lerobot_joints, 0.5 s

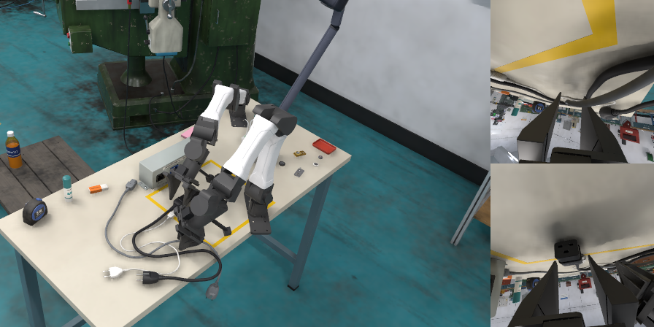R joints 68 66 33 40 105 16, 326 282 875, 47 49 -73, -73 69 -1, 54. L joints -44 -9 143 10 61 -30, 320 465 874, 70 1 -72, -6 100 -5, 38. Camera 418 1539 2039, -18 -77 -61, -98 12 13
{"right_j1.pos": 68.3, "right_j2.pos": 65.7, "right_j3.pos": 33.2, "right_j4.pos": 40.1, "right_j5.pos": 104.9, "right_j6.pos": 16.0, "right_grip.pos": 72, "left_j1.pos": -44.1, "left_j2.pos": -8.6, "left_j3.pos": 143.0, "left_j4.pos": 10.1, "left_j5.pos": 61.4, "left_j6.pos": -29.9, "left_grip.pos": 51}

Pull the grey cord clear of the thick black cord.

{"right_j1.pos": 68.3, "right_j2.pos": 65.5, "right_j3.pos": 36.0, "right_j4.pos": 38.0, "right_j5.pos": 104.9, "right_j6.pos": 16.0, "right_grip.pos": 72, "left_j1.pos": -44.0, "left_j2.pos": -8.6, "left_j3.pos": 143.1, "left_j4.pos": 10.0, "left_j5.pos": 61.5, "left_j6.pos": -29.5, "left_grip.pos": 0}
